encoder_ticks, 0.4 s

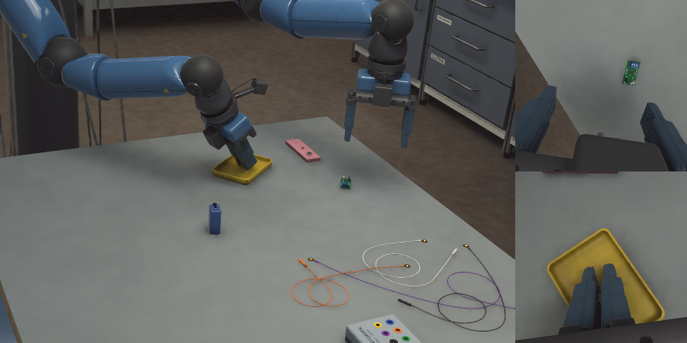R joints -28 35 69 28 -92 117, 560 160 23, -5 50 -86, 99 10 0, 9. L joints 11 59 43 0 -103 -52, 717 344 102, 0 0 -100, -65 -76 0, 94. Torso joints 630. Camera 1808 -675 741, -74 51 -44, 54 84 6
1727,2452,2837,2363,1001,3374,9,2178,2725,2541,2050,880,1455,94,630

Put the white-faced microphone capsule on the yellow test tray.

1727,2452,2837,2364,1001,3373,26,2178,2724,2541,2050,880,1455,94,630
